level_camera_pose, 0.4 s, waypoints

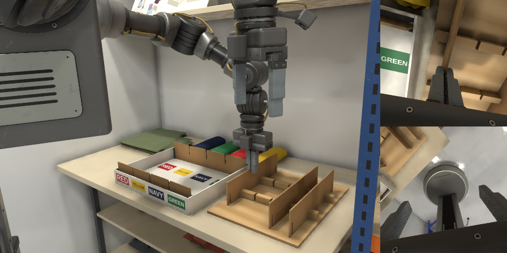R 107 108 542, 0 100 0, 31 0 -95, 110. L 168 387 912, 0 100 0, 74 0 -67, 3. Base. Camera 1259, -1 26 97, 100 6 0
R527527386500600500531500405110 L542597478500600500574500433003 B500500500

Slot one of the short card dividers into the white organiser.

R527527385 L542595478501600500574500433000
